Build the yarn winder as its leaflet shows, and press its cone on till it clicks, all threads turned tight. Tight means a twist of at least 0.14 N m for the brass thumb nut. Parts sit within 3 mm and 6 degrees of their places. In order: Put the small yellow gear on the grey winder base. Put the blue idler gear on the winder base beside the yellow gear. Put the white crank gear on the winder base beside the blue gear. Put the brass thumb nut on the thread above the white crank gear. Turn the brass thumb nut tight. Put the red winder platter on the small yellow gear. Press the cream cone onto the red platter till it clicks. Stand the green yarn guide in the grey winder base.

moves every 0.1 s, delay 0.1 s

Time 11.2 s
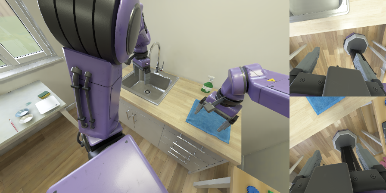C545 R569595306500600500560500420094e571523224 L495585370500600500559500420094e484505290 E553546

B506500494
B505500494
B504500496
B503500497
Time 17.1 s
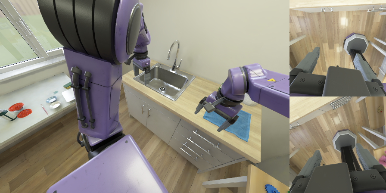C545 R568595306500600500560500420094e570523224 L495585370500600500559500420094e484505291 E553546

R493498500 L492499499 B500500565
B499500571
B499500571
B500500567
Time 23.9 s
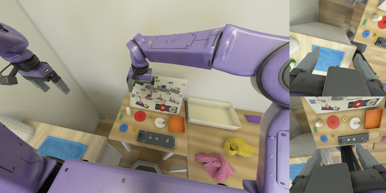C551 R495594335500600500599500486094e555521279 L397583328500600500599500485094e447503264 E508551

hold
hold
hold
hold
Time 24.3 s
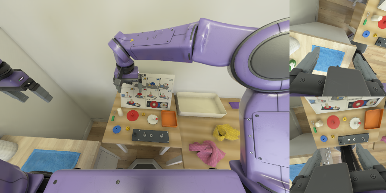C551 R481593333500600500600500500094e548521286 L385583313500600500600500499094e443503257 E500552

hold
R518500505500502500500 L506516500501499500460e509504509
R536500510500503500500 L512532500502497499460e513506515
R555499515500505500500 L519550498502496499460
R565499518500506500500 L524559496503495499489
R570498518500508500500e545493493 L528563493503496500500
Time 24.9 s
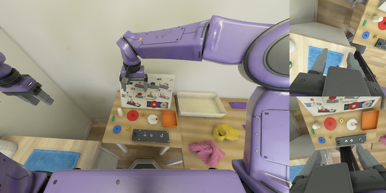C551 R490593336500600500600500497094e555519286 L388591313501600502600499502045e446504261 E500552

R570497517500510500500e543494490 L530564491503496500500
R569497517500512500500e541496489 L532563489502497500500
R569498518500514499500e538499490 L533562489502497499500
R570501519499516499500e536501491 L536561490502498499500
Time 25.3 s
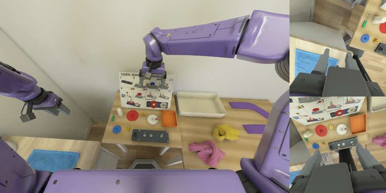C551 R509593341500600500599500488094e569517283 L395609311501600504600499506044e447506264 E500552

R571503519499517499500e534502491 L537561490502498499500
R571504515500517500500e533502489 L538560490502498499500
R570503511500514500500 L538560489502497500500
R566501508500511499500 L539559489502497500500
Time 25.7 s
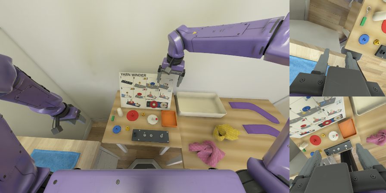C551 R531593347500600500596500471094e581518280 L407630308502600506600498508044e442508271 E500552

R558500505500508499500 L540558490502497500500
R539500503 L543556493502496499500
R521500502500503499500 L545554495502494499500
L549550498502491499500
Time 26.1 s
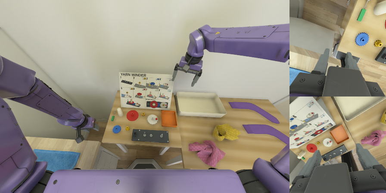C551 R553593349499600500591501459094e590519276 L422652304502600508599497512044e429515282 E500552

L552544502503488500500e458554536
L557533508503484500500e483548533
L560520515502480500500e506536528
L559505520502477499500e524519520
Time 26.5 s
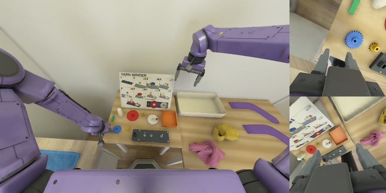C551 R556593350500600500591500458094e591519276 L439667304501599510597497523044e416532294 E500552

L556494523501476499500e530507513
L551491524501475499500
L546494523501476500500
L537505518501479500500
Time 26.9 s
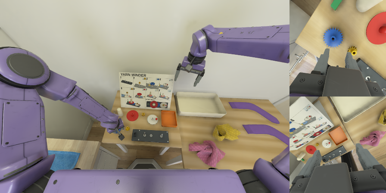C551 R555594350500600500591500458094e590519276 L456668311498599512588496548044e424536299 E500552

L527515513502484500500
L516516508
hold
hold
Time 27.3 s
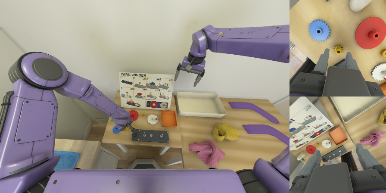C551 R556594350500600500591500458094e591519276 L467671316495599512576496564044e431542303 E500552

hold
hold
hold
L499506500500500500493
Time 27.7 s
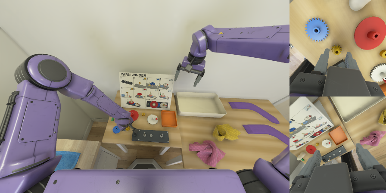C551 R556594350500600500591500458094e591519276 L467672316495599513576495565044e432543304 E500552

L499512500500500500488
L499518500
L499518500
L499513501500500499500
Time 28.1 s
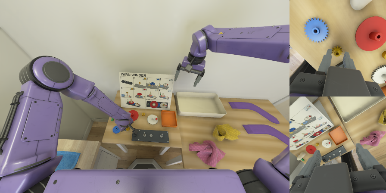C551 R556594350500600500591500458094e591519276 L467675316495599513576495565032e432545305 E500552

hold
hold
hold
hold
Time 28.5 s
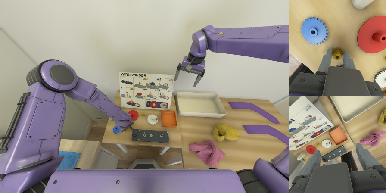C551 R556594350500600500591500458094e591519276 L467678316496599513576495565032e432548306 E500552

L500500500500500500468
hold
L500501500
hold
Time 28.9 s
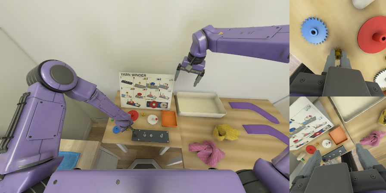C551 R556594350500600500591500458094e591519276 L467678316496599513576495565016e432548306 E500552

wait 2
L500490499499495501500
L502479498499490502500
L511466494498485502500
L524460489498484502500
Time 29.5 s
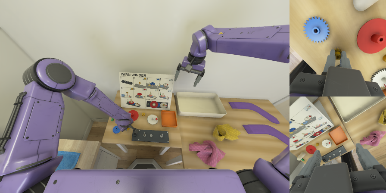C551 R556594350500600500591500458094e591519276 L467674316494599512572496570016e432546305 E500552

L538461484498487501500
L549466480498492501500
L557474477499496501500
L560481477499499501500
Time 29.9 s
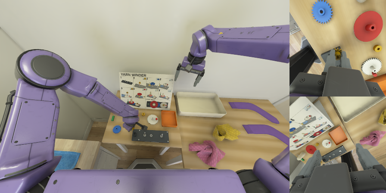C551 R556594350500600500591500458094e591519276 L479662311491599509561498579016e435539302 E500552

L555490478499499501500e539504499
L547498481e536508500
L531502487499500500500e525508500
Le513505500
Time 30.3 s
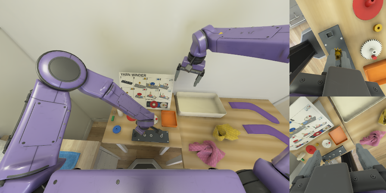C551 R555594350500600500591500458094e591519276 L496659304489599508561500580016e447539302 E500552

R499500500
L501501500
hold
hold
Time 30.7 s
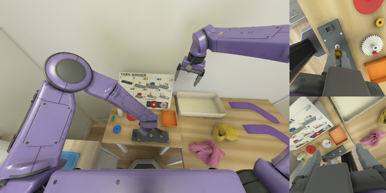C551 R556593350500600500591500458094e591519276 L499659303490599508561500579016e450541302 E500552

L500501500500499500500
L500503500500498500500
L499505500500497500500
L499506501
